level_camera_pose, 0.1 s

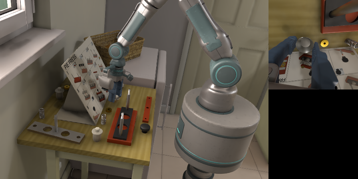R -34 664 1110, -5 100 -8, -45 -9 -89, 50. Base. Camera 710, 5 47 88, 99 -11 0
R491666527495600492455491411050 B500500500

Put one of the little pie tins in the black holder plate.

R490658516496600493450492414047
